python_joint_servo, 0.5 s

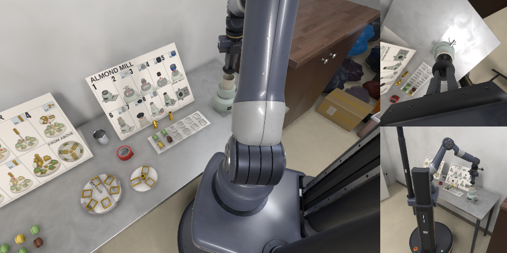R joints 76 39 78 0 64 -7, 182 -475 252, -1 1 -100, -93 -37 0, 16. Torso joints 575. Base. Camera 123 243 747, 20 -58 -79, -96 -29 -2
arm.servo_j([1.318, 0.678, 1.356, -0.003, 1.119, -0.125])
arm.gripper.move(0.016)
torso.move(0.575)
base.move(0.000, 0.000, 0.000)

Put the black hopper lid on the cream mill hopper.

arm.servo_j([1.333, 0.768, 1.280, -0.003, 1.101, -0.237])
arm.gripper.move(0.010)
